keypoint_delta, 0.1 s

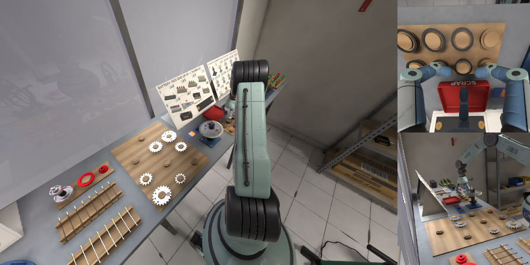R 209 622 701, 0 100 -1, -96 -1 -29, 46, tips 0 -32 133, 26 15 132, -26 15 132. Base. Camera 673, 0 74 67, 100 0 0

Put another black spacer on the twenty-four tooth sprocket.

R500504500504500501496500499t500500500i501500500m499501501
